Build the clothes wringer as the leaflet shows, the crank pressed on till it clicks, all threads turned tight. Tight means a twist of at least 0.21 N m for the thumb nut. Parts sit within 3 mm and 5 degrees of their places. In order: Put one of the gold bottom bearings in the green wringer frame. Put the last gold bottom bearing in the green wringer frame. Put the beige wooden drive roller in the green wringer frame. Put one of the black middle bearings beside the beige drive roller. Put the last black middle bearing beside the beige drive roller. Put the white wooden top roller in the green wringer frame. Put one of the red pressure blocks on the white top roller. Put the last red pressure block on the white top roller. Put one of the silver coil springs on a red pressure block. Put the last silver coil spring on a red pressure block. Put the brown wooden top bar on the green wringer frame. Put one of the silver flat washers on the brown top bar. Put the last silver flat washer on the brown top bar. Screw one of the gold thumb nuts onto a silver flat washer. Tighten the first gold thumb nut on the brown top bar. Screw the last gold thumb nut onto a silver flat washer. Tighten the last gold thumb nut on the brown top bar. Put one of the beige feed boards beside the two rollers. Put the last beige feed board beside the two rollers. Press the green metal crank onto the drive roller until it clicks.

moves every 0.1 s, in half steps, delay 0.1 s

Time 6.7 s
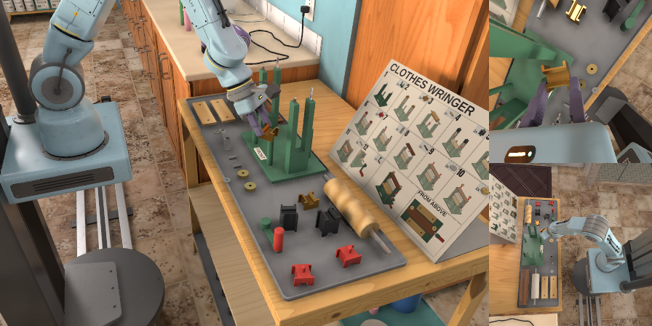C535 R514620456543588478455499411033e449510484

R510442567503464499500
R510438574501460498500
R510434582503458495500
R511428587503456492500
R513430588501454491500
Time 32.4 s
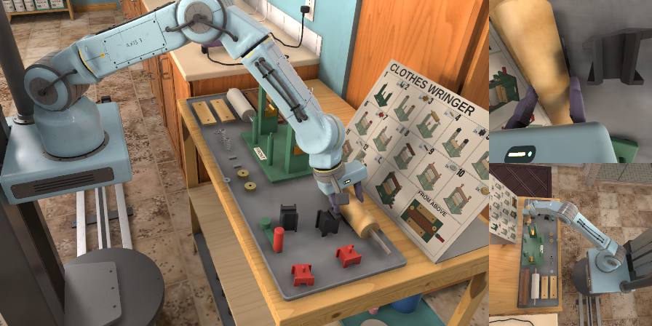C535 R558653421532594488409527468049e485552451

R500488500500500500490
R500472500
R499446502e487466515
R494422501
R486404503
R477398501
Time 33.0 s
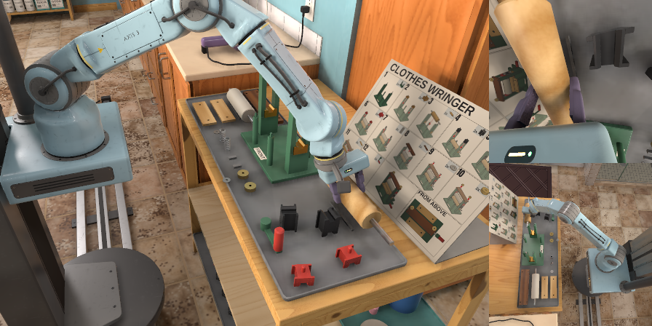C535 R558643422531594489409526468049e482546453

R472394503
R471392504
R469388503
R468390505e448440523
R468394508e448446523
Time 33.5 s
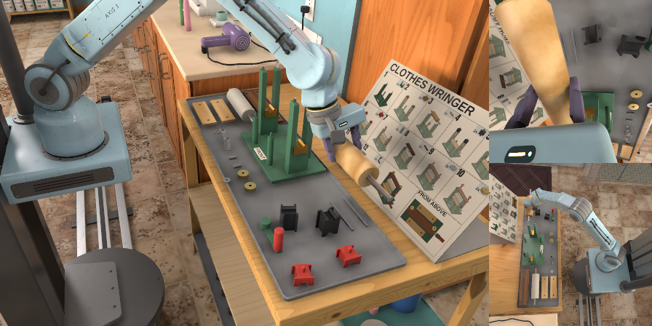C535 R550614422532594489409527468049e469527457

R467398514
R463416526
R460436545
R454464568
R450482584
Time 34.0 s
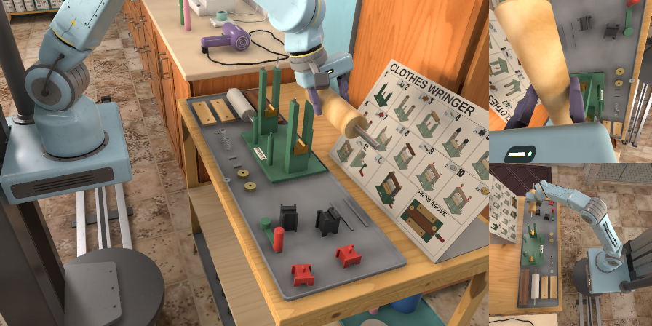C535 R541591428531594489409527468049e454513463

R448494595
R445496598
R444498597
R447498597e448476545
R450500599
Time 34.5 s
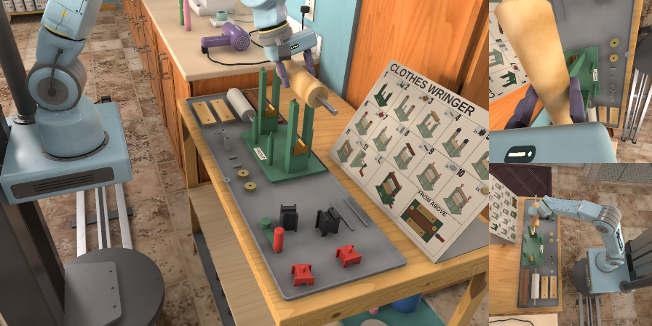C535 R526589453532594489409527469049e439504474

R455500598
R483510590
R514520582
R531522565
R527516542
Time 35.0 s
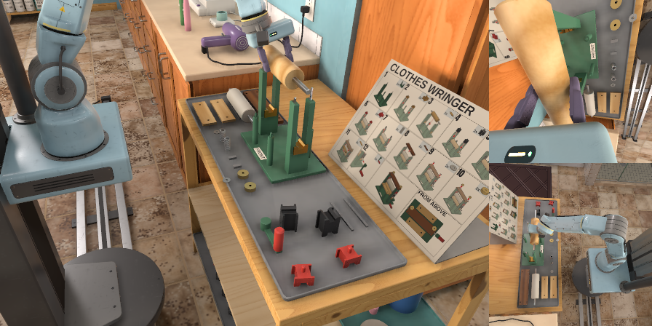C535 R520591478531594489409527469049e433502485

R515506520
R505500506
hold
R498498499
R500500500
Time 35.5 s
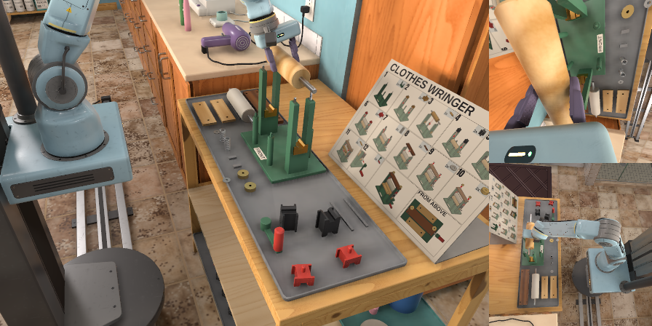C535 R523594484531594489409527469049e437504488

R500506500
R500516500
R499534497
R499550497
R500562500
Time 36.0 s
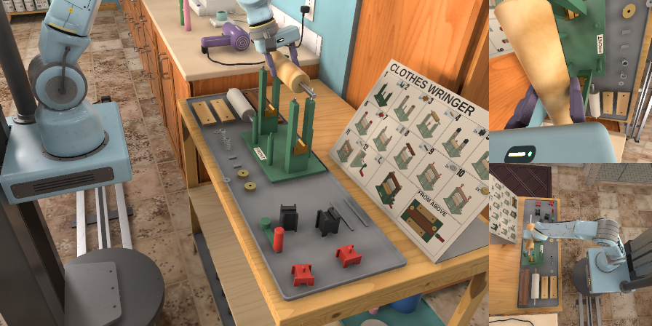C535 R523598484531594489409527469049e439506489

R499568502
R500572500
R500570500
R499564502
R498554499
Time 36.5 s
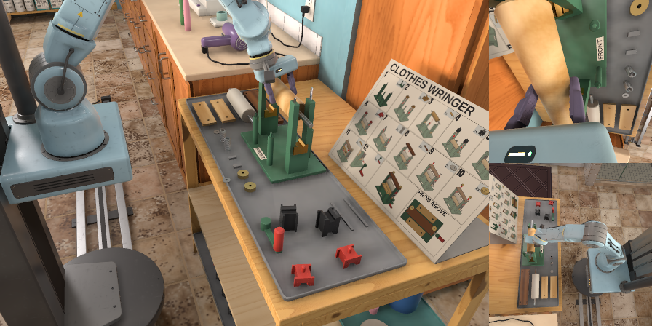C535 R524617484531594489409526468049e449512492

R498546499
R500538500
R500532500
R500530500
R499524502
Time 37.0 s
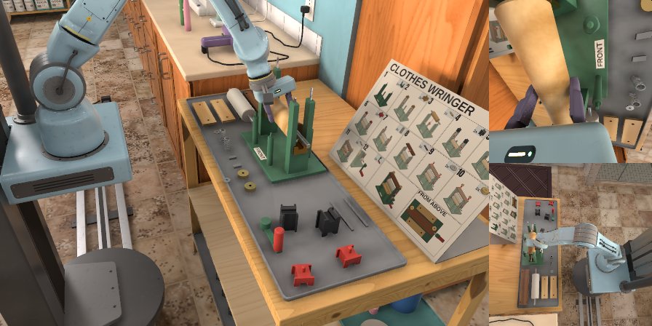C535 R524631484531594489409527469049e458519493

R497518501
R500510500
R500504500
R500500500
hold
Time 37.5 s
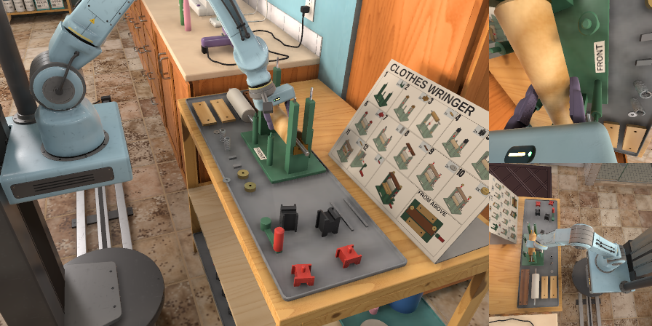C535 R524635484531594489409527469049e460521494

hold
R500500500500500500511
hold
hold
hold
hold
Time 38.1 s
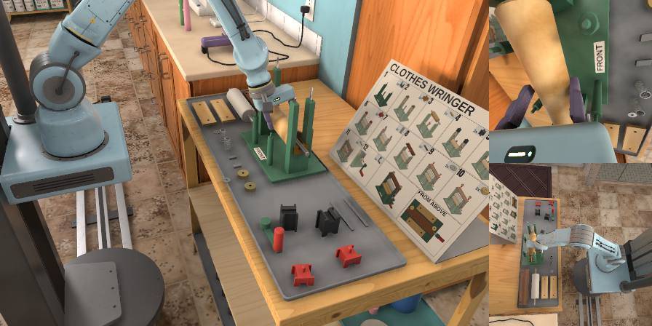C535 R524635484531594489409527468060e460521494

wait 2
R497500498
R494478498
R495442497503504499500e462468499
R488426489509518497487e449456490
R477436480517540492500e450456478
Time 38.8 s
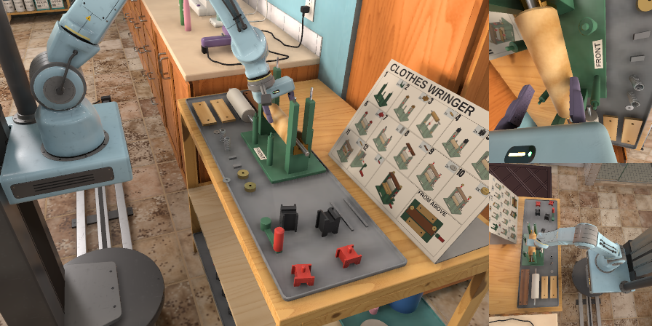C535 R523627483532594490408528472060e456518493

R468450469526556491500e453460473
R463458465528562490500e453464470
R463462465528564490500
R464460464529566489500
R463460463531566490500
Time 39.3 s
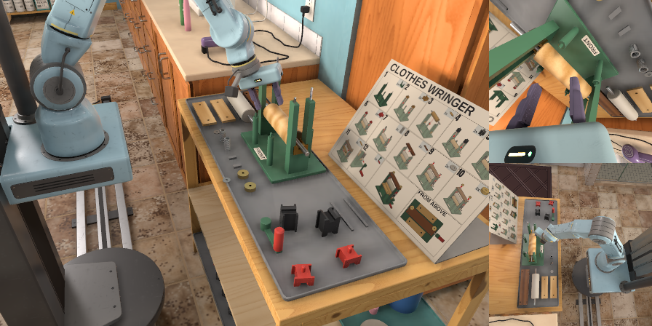C535 R513614475537593495412536530047e442507486

R463462463533566491500
R466462465532566492500
R467464463532564492500
R480476462533562494500
R496492459536562493500
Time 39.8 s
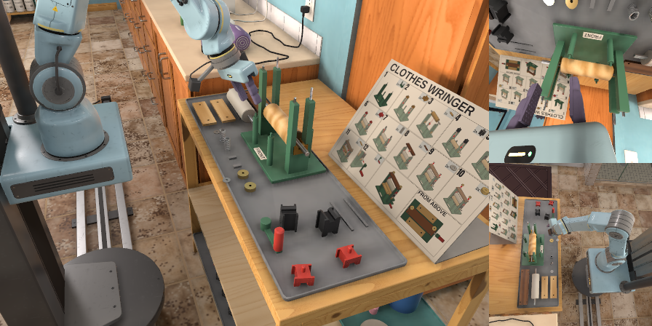C535 R504604465543590499452524584047e428499478

R514508459538562494500
R528520456537562496500
R538526455538562497500e552518477
R539530456538560497500
R538530455540560498500
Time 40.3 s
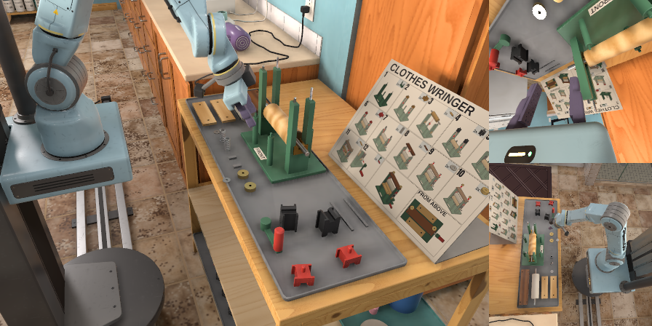C535 R510608453548588504510490599047e434501470

R536528454540560498500
R538528455542562499500
R538528455542560499500
R539528454542560499500
R537528453542560499500
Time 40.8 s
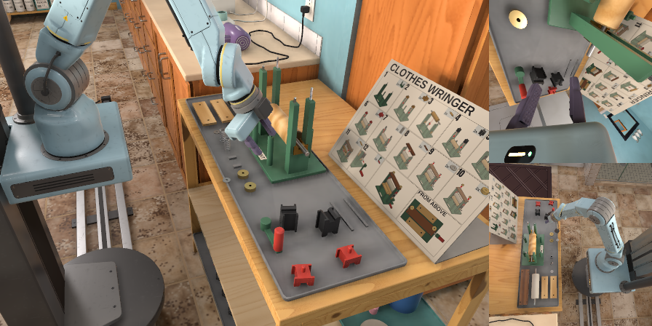C535 R520616440553585509559456568047e448508463

R538528455542558502500
R538528455547558503500
R538528455547556503500
R537528453547556503500
R538528455545556504500
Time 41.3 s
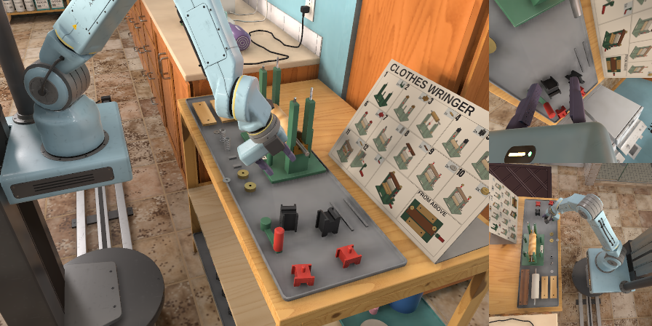C535 R530624428557581514581441505047e460519455

R539530454547556505500
R538528455547554505500
R537528453549554506500
R536528454549554506500
R538528455550554508500
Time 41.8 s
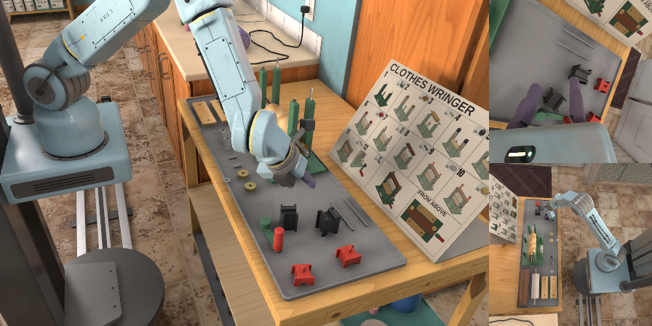C535 R540632416562576518569459441047e470531446

R538528455550552508500
R535528456549550506500
R528522466538540504500
R520514477527528504500
R512508486515516503500
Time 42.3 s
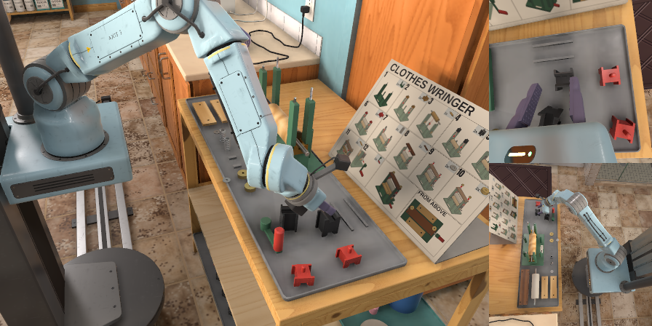C535 R549639405566572522536495407047e477544438

hold
hold
hold
R499514502
R501528503501498498500
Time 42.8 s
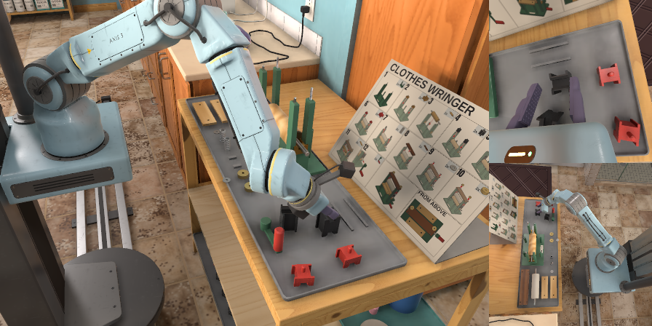C535 R550639404567571522532499405047e477546436

R501536503
R499532502
R498522503
R499514502500500500478
R499506502
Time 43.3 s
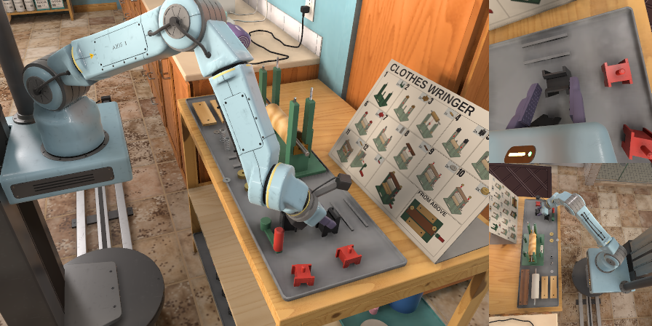C535 R550647404567571523533499405047e479551435

R499502502
hold
hold
hold
hold
R499484502500500500490
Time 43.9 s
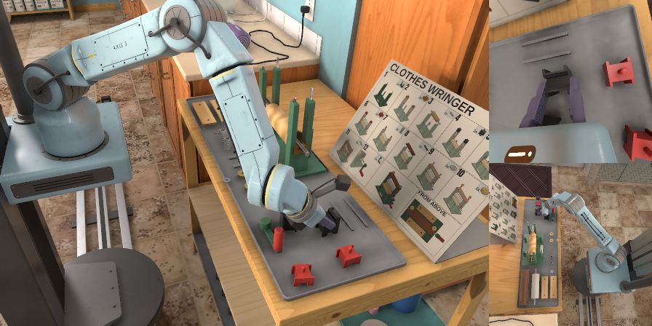C535 R550648405567571523533499405033e480552435

R499464504
R496440517
R493426532
R489416548
R487416559
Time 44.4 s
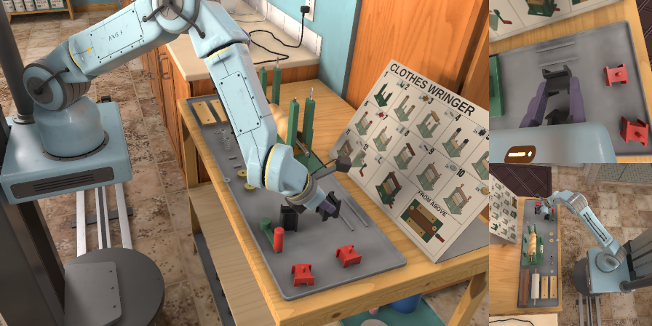C535 R549636408567571522532499405033e476542439

R486416563
R485416562
R485414562
R485416562
R486416563
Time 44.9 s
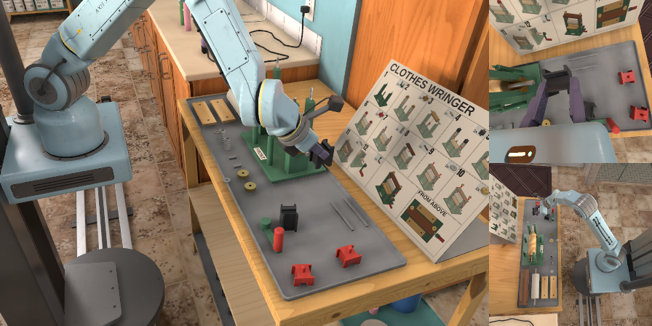C535 R545613425567571522532499405033e464523453

R486416563
R487414561
R486416563
R485430565
R486448568
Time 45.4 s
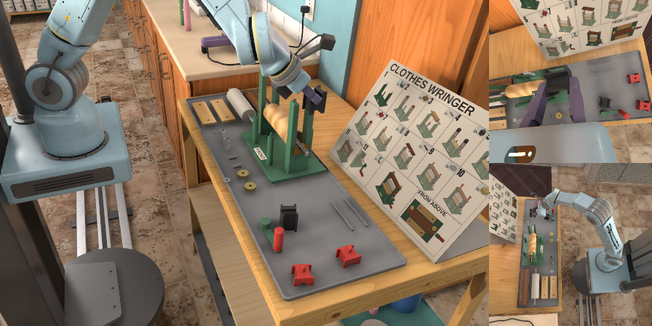C535 R541588444567570523532499405033e446507467

R487484561
R490512551
R493516529
R498506511
hold
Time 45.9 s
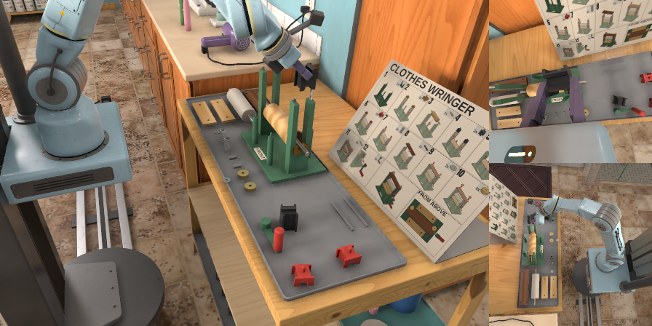C535 R538586456567570522532499405033e441504471

hold
hold
R498508499497500501500
R500518500
R500532500498502499500
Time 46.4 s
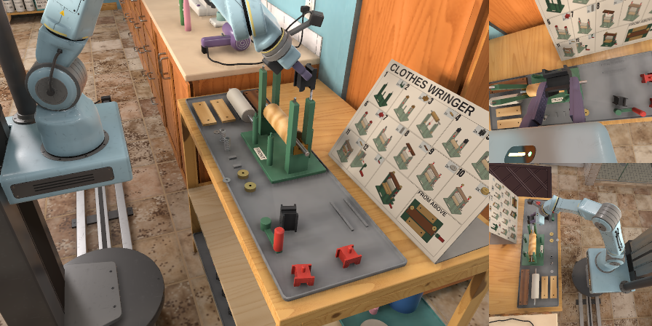C535 R538586456567571522532499405033e442505471

R501540498
R500536500
R500530500
R500536500
R500550500
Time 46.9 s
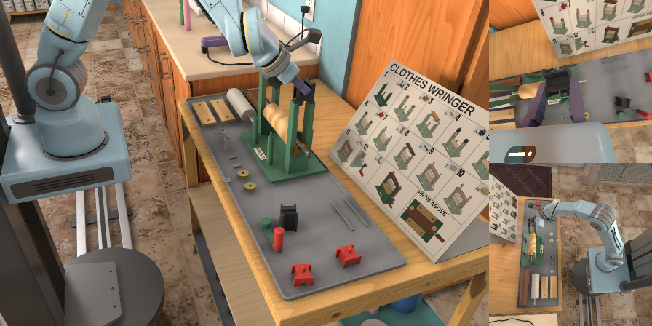C535 R538595456568571521531498405033e446507471

R500560500
R500564500
R500568500
R500568500
R500558500
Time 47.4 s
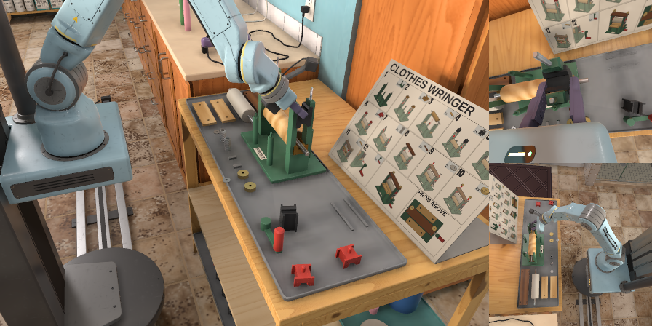C535 R538612456567571521531498405033e456514471

R499548502
R499532502
R500518500
hold
hold
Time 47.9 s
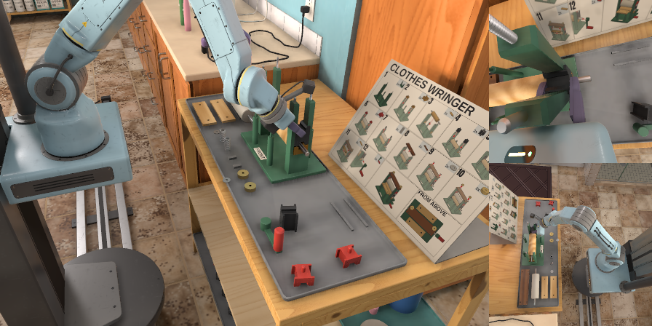C535 R538623456567571521532498405033e464521472

hold
R500500500500500500510
R500500500500500500509
hold
hold
hold
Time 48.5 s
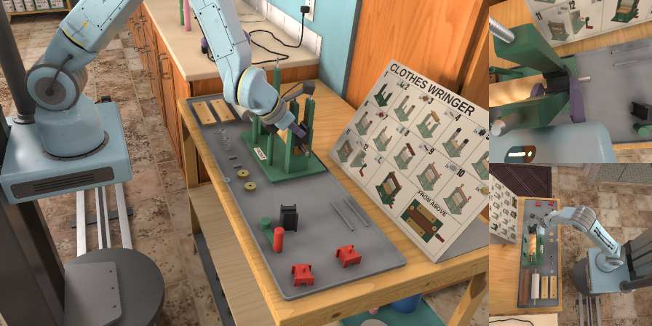C535 R538623456567571521532498405042e464521472

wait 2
R499500497
R487486491
R462460484499498502500
R454454471496488502505
R464478456493474507500
R485508444490460510500
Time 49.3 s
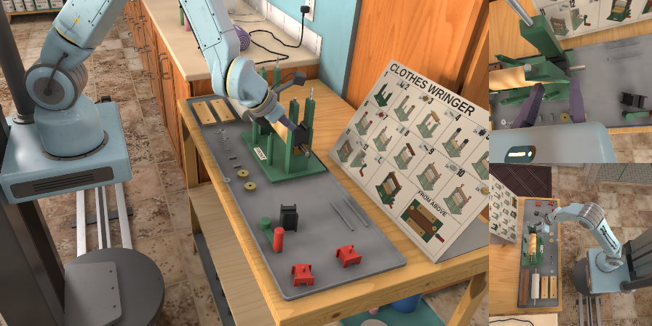C535 R531616452565572524538496407045e458515469

R499528437487450513500e535534449
R507540432485446514500e550550454
R509546426487440513500
R509550419489434512500
R508552416495430511500
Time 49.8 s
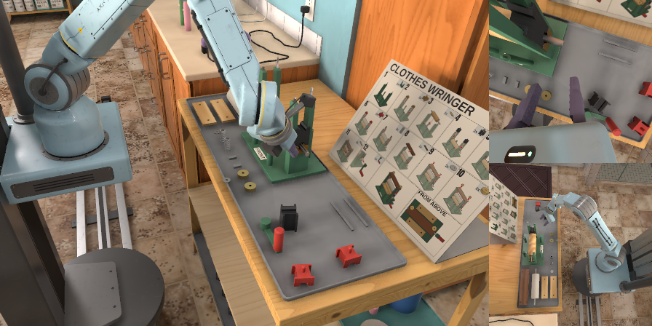C535 R531625433540582541578493438047e466524454

R509550419500428507500
R507546422504434505500
R507542430505440503500
R505532446506454502500
R503520463504470501500
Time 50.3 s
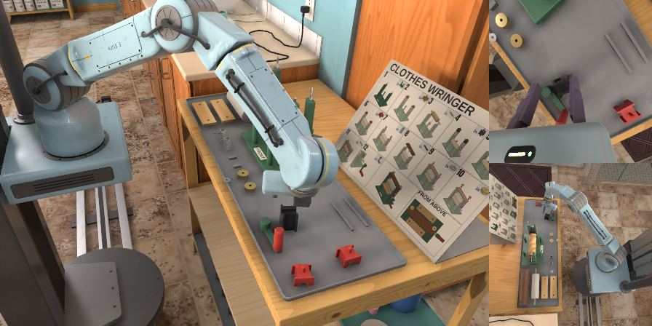C535 R533637413504583555600499494047e477550430

R501510481502484501500
R501504496500494500500
hold
hold
R500516500
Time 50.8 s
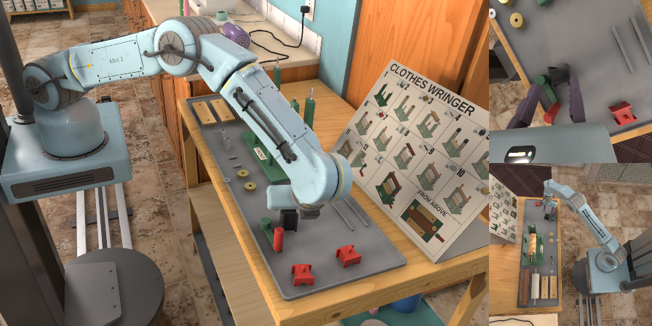C535 R533639409498582557600499505047e478558425

R498530499
R497534501
R497528501
R497522501
R498516499499500502478
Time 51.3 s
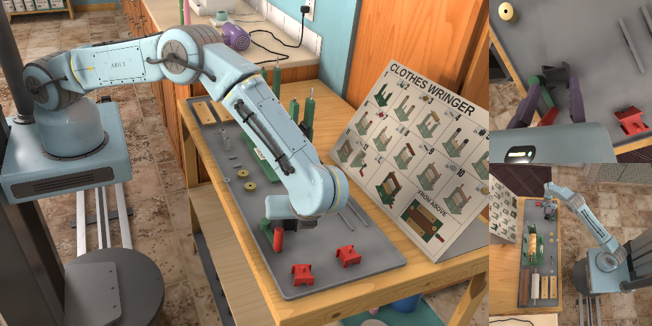C535 R533646409498582557600499505047e479562424

hold
R497502501
hold
hold
hold
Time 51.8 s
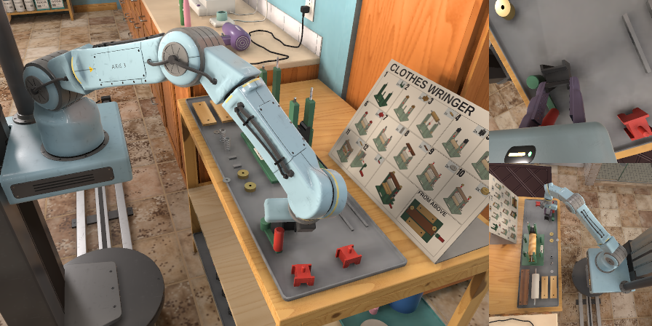C535 R532648409497583556600500505033e480563424

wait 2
R500482500
R499462504500502500500
R493446524498510499500
R487438547497518501500
R480434569496526502500
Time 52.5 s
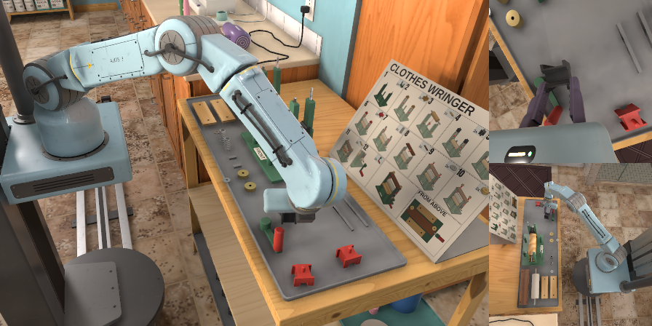C535 R532641411500583556600500501033e478556427

R475438580493532503500
R473438586493534503500
R474440584493532503500
R474440584493534503500
R474438584494534501500
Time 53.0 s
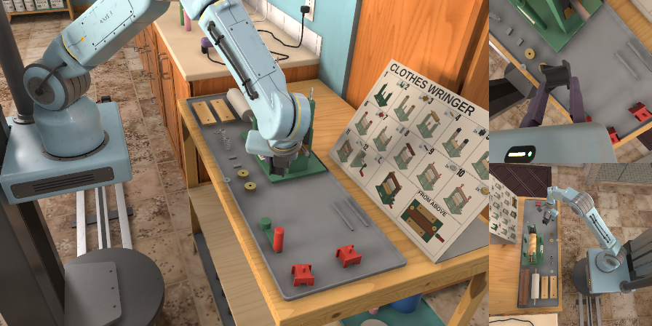C535 R526624432514586549596500473033e469529447

R474438584496532502500
R475440582496532502500
R475440582497534501500
R474438584498534499500
R473438586499534497500
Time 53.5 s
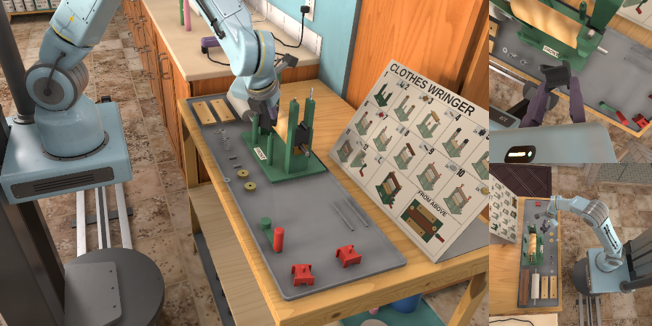C535 R518606458529588538580499440033e446507471

R474440584502534497500
R476440585502534497500
R480442583502534497500
R491452588503534495500
R507464589504534493500
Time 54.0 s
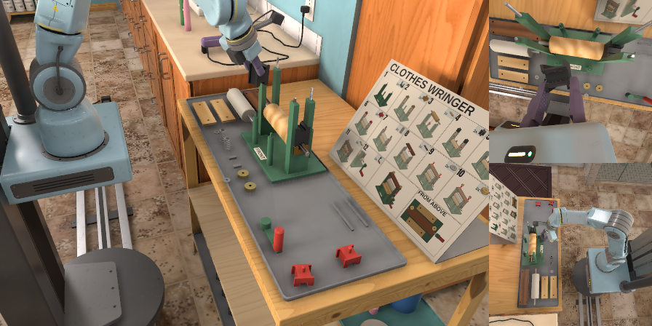C535 R512591478542586529560498420033e427499479

R527480588504532493500
R538492584506530495500
R534498564506522495500
R522498542503514495500
R509498518502508497500
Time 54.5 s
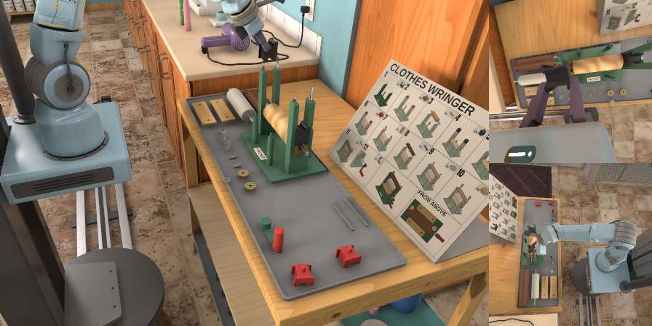C535 R519586501553582520536499407033e423499490

R503500507
hold
hold
R500510500498500499500
R501520498498502499500
